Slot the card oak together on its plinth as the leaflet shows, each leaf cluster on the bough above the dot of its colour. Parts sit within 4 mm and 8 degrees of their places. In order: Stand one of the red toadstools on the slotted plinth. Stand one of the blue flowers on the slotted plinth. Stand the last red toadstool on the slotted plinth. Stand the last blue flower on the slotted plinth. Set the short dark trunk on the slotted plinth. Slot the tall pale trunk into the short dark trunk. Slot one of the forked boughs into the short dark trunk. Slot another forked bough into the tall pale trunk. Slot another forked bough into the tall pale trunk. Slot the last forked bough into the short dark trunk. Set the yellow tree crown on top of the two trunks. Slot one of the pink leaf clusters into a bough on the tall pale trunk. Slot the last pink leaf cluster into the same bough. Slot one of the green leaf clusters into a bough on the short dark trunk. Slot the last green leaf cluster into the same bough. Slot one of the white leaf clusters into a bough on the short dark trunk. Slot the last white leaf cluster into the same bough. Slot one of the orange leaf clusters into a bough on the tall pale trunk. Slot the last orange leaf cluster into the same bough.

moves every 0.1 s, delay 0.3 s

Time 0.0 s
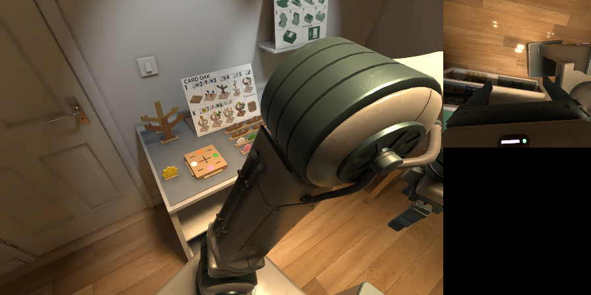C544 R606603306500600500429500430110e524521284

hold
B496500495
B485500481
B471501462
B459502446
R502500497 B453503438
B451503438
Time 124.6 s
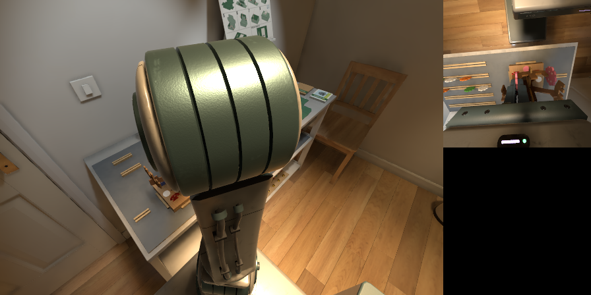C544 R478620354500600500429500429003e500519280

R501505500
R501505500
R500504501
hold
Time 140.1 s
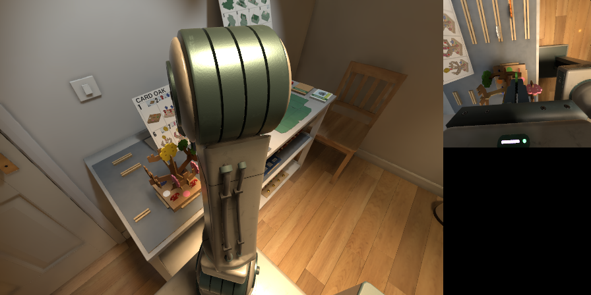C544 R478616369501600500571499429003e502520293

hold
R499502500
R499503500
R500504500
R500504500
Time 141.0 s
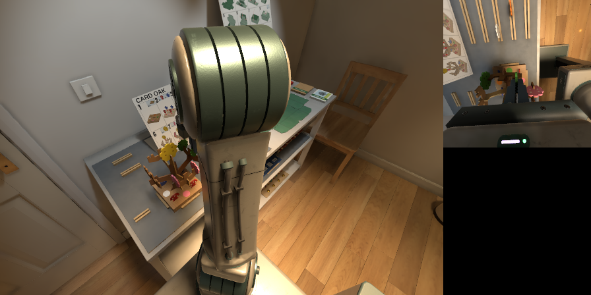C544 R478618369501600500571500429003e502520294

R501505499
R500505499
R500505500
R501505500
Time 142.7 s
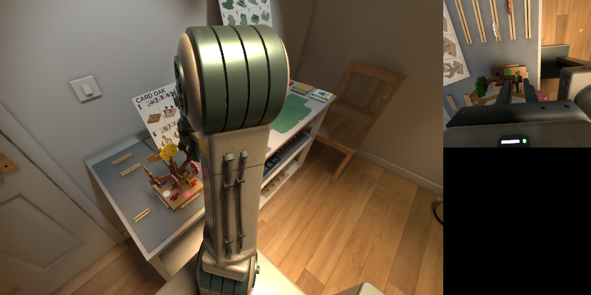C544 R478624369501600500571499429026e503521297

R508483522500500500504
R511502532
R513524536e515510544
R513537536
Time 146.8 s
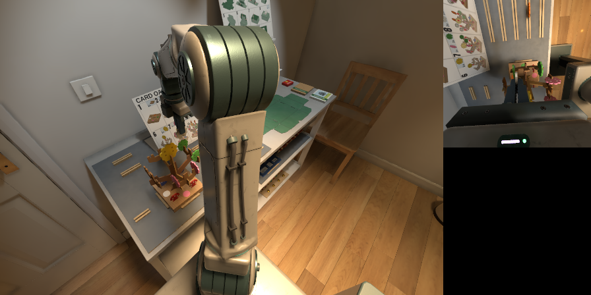C544 R463607379501600500571500429003e502522304

R464510469
R470513474
R477515479
R486516488
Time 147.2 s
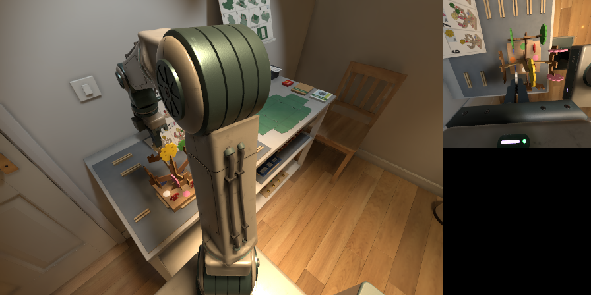C544 R446608364501600500571500429003e498521299

R495515495
R499510499
hold
hold
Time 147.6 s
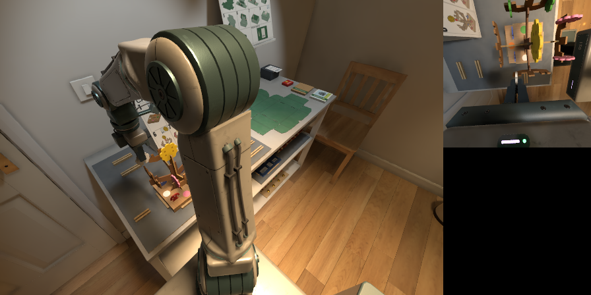C544 R436613355501600500571499429003e496522300

hold
R501500501
R500502501
R500504500
R500505500
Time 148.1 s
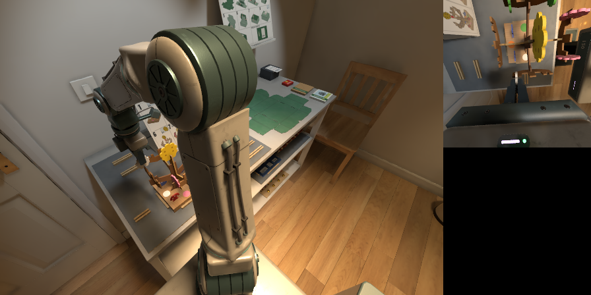C544 R436617354501600500571500429003e496522301

R500504500
R500504500
R500505500
R500505500
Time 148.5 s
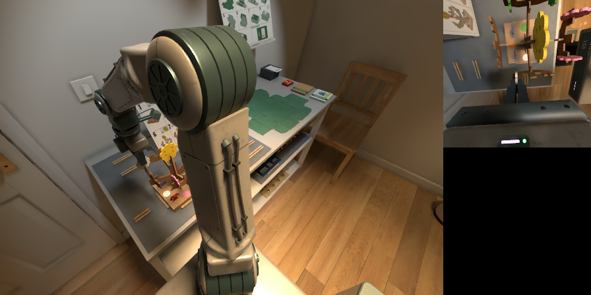C544 R436618354501600500571500429003e496522302

R500505500
R500505500e502501505
R500504500
R501504500
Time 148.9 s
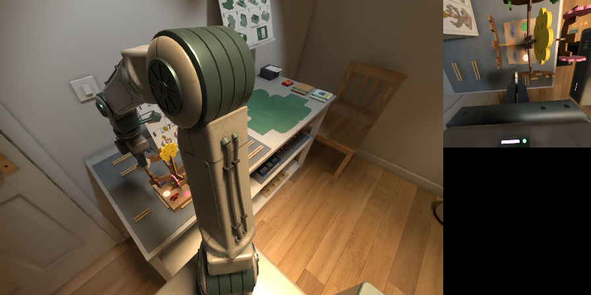C544 R435620354501600500571500429003e495522303

R500504500
R500505500
R500504500
hold
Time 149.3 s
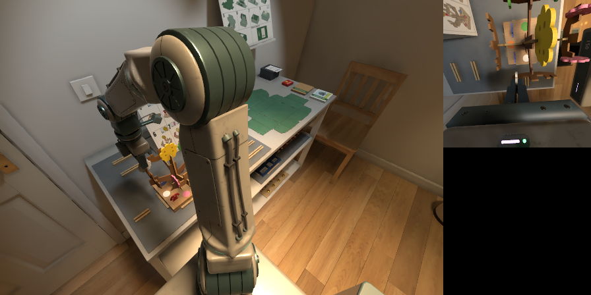C544 R436622354501600500571500429003e496523305

hold
R500500500500500500523
hold
hold
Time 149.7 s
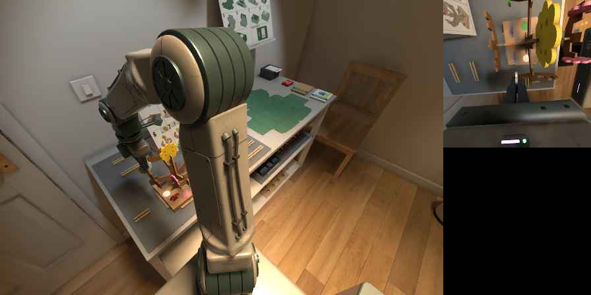C544 R436624354501600500571500429003e496523306

hold
hold
R500492500
R500481500
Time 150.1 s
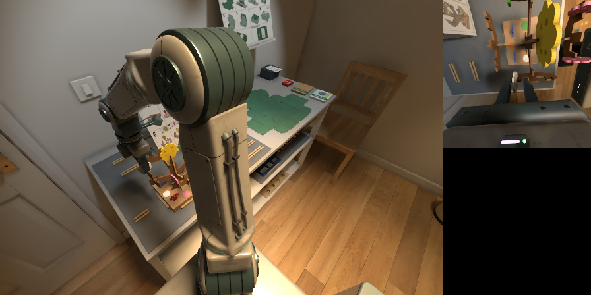C544 R436624354501600500571500429026e496523306

R502468501
R504458503500500500504
R511455508
R521458515
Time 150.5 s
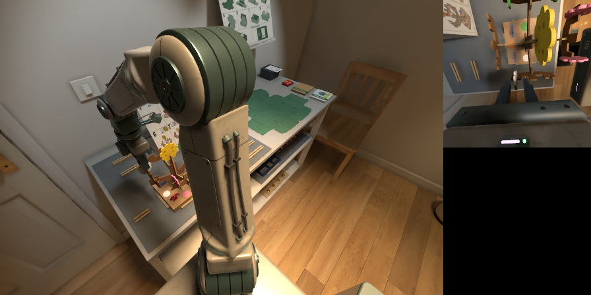C544 R436622354501600500571500429026e496522303

R531470522
R539486527
R543501530
R543511530
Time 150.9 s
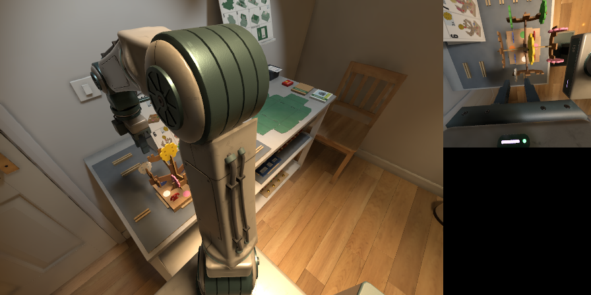C544 R441602358500600500571500429030e498520295

R541518529
R540522528
R539524528
R538526527
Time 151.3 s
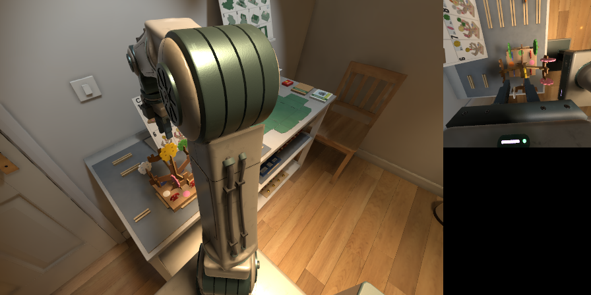C544 R458600370500600500570500429030e500520296

R538527526e513507524
R537528526e515508526
R537529526e515509527
R536529525e515511527
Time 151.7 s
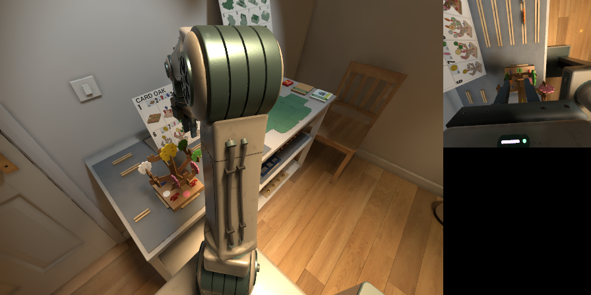C544 R475611382500600500571500429030e504522305

R536529525
R537529525
R537529526
R536529526
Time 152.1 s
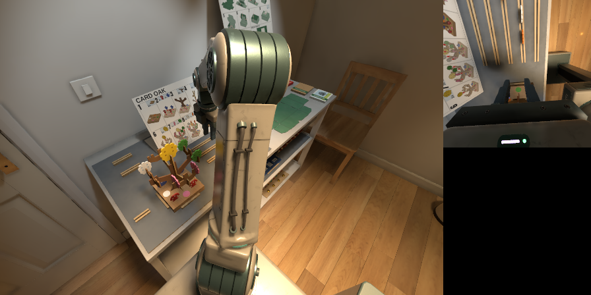C544 R489622392500600499571499429030e510526317

R536530525
R536530525
R534530524
R531531521
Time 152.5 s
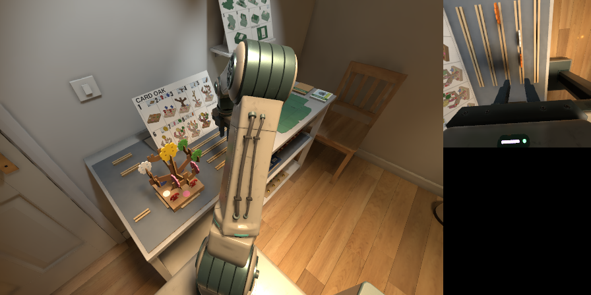C544 R505634403500600499571499429030e518533329

R521532515
R511531507
R503525502501500499500
R500518500
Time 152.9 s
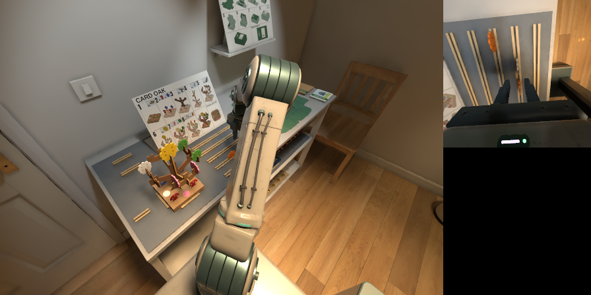C544 R521649415500600499571499429030e526543341

R499510500
R500504500
hold
hold
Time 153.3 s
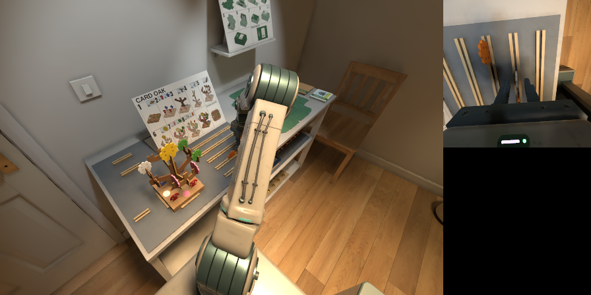C544 R524660417501600500571499429030e528549346

R500499500500500500470
hold
hold
hold
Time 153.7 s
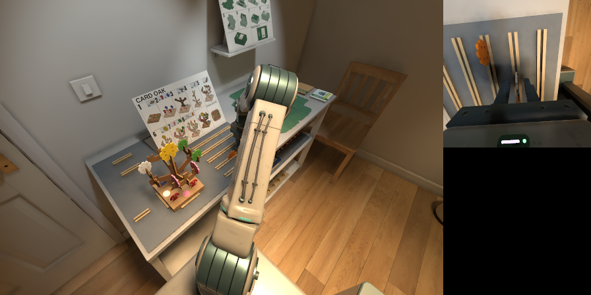C544 R524661417501600500571499429030e528549347

hold
R500492500
R500482500
R498469498
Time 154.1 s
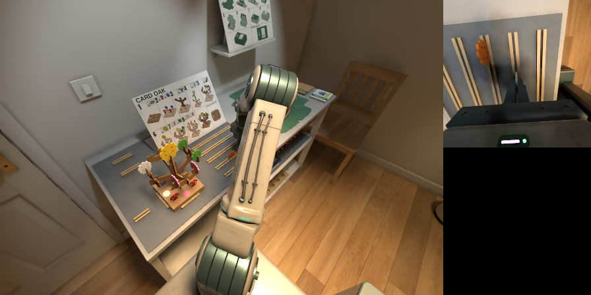C544 R524661417501600500571499429003e528549347

R496459496
R493452493
R489450488
R483453483
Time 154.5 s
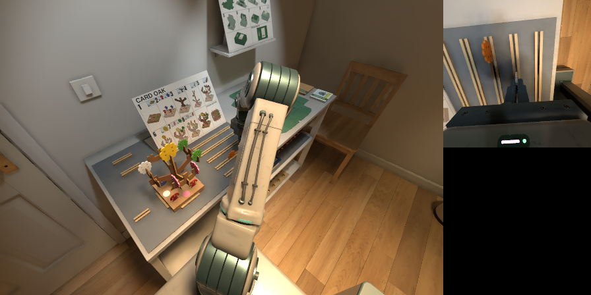C544 R524654417501600500571499429003e527546343

R478457478
R474463473
R470468469
R467473467
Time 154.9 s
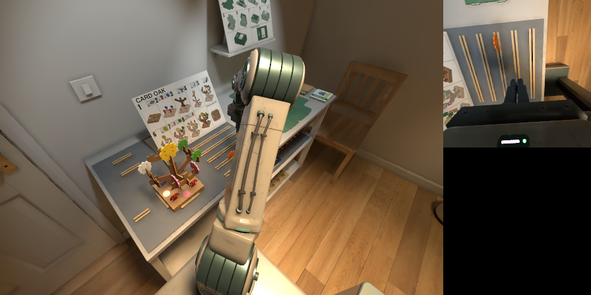C544 R519633412501600501571500429003e522536332

R466478466
R465481465
R464483464
R463486463
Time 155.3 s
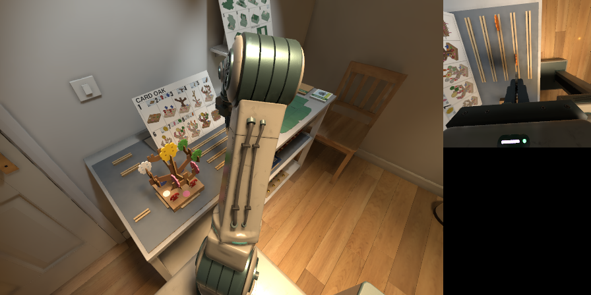C544 R507619399501600501571500429003e515527317

R463488463
R463489463
R463490462
R463492462
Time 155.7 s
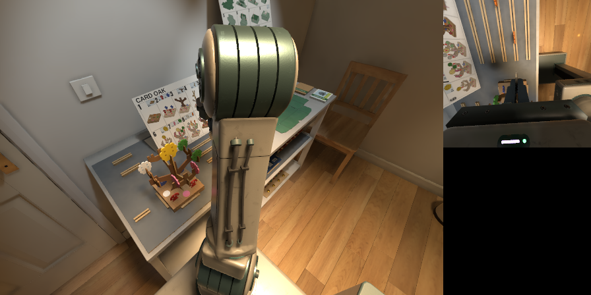C544 R491611383501600501571500429003e507522302

R462494463
R462497463
R463499462
R464503463e492501478
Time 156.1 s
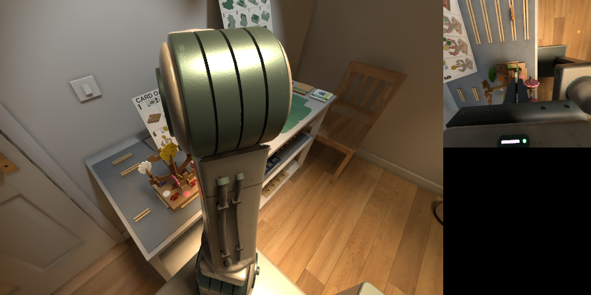C544 R475607367501600501571500429003e501519287

R465507465
R472513472
R479518479
R489519489
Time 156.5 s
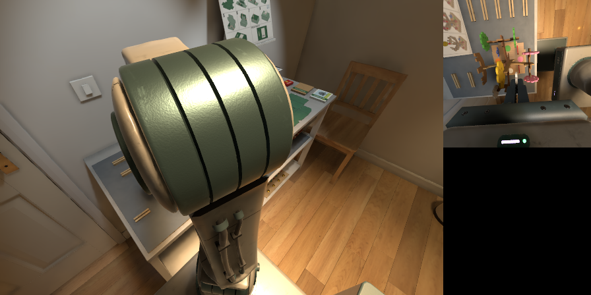C544 R461606352501600501571499429003e497520277

R495517496
R499510499
R500504500
hold
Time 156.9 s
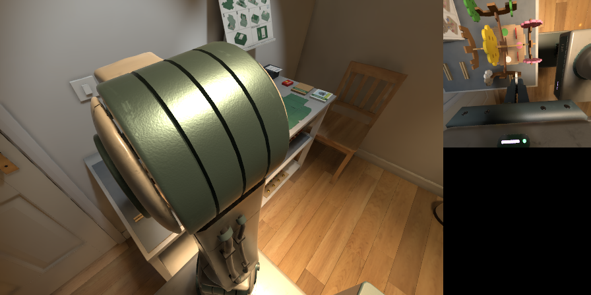C544 R450613341501600501571499429003e497520276

hold
hold
R500501500
R500503500
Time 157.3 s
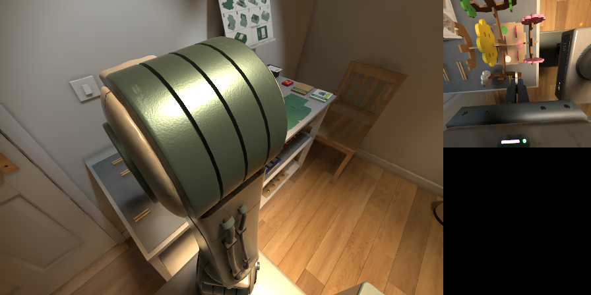C544 R449616341501600500571499429003e497520277

R500504500
R500504500
R500504500
R500505500
R501505500
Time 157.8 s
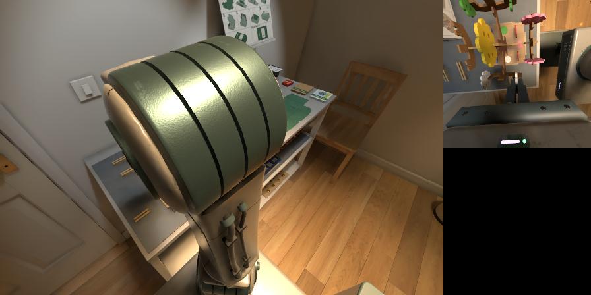C544 R449617341501600500571499429003e497520278

R501505500
R501505500
R500505500
R500505499
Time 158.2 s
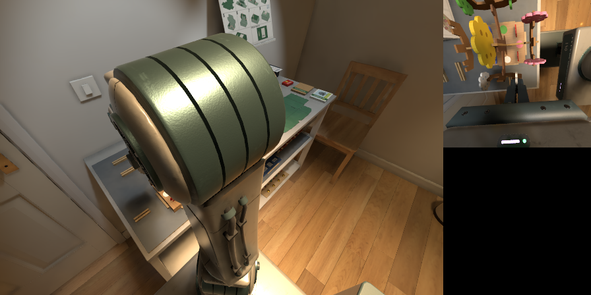C544 R449620340501600500571499429003e497519280

R500505499
R501505500
R501505500
hold
